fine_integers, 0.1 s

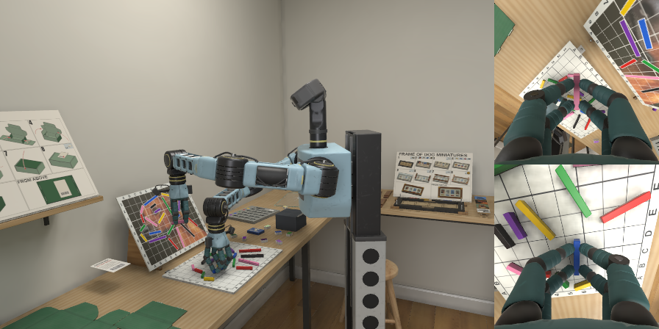R 424 119 30, 0 -1 -100, -84 55 0, 5, tips 19 -10 131, 19 11 131, -19 10 130, -19 -11 130. L 560 84 198, 0 0 -100, 37 -93 0, 5, tips 19 11 131, 19 -10 131, -19 -10 131, -19 11 131. Base. Camera 211 1357 585, 8 -99 -15, -100 -7 -4
42445,11858,3050,14883,-27598,56,453,1875,-988,13077,1857,1085,13103,-1857,1026,13009,-1857,-1062,13043,56043,8390,19765,-30840,-5889,21,489,1856,1059,13095,1857,-1050,13083,-1857,-1006,13078,-1857,1076,13088,0,0,0

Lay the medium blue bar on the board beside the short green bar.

42520,11845,2169,14916,-27640,33,0,1875,-435,12843,1857,201,12726,-1857,247,12659,-1857,-354,12746,56041,8418,19761,-30849,-5891,26,0,1856,628,12951,1857,-319,12775,-1857,-147,12708,-1857,308,12768,-4,6,1
